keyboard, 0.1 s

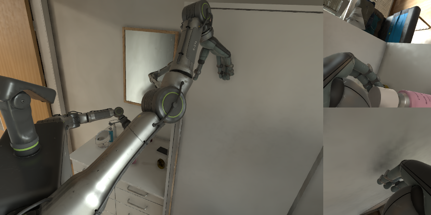R 210 180 738, 0 100 0, 92 0 40, 114, tips 18 -13 147, 25 124 148, 5 125 149, -15 125 145, -33 123 122. L -165 834 1196, 31 92 23, -61 0 79, 34, tips 19 -31 147, 28 -84 149, 8 -82 148, -12 -51 67, -26 -49 60. Camera 1058, 3 41 91, 100 -7 0

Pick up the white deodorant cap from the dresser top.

L> f5 x14
